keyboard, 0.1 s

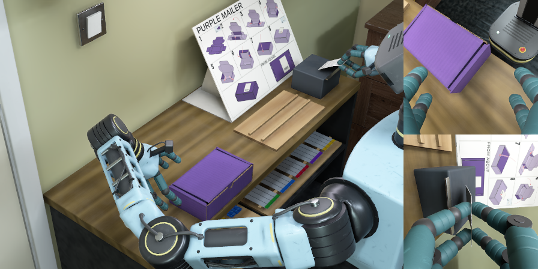R 441 956 1622, -72 40 57, -31 -92 25, 0, tips 19 -5 130, 19 7 130, -19 7 130, -19 -5 130. L -68 961 1078, 56 80 22, 3 25 -97, 100, tips 19 58 131, 19 -58 131, -19 -58 131, -19 58 131. Base. Camera 1879, 0 61 80, 100 -1 0

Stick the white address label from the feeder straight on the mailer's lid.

R> a9 r1 s7 L> x1
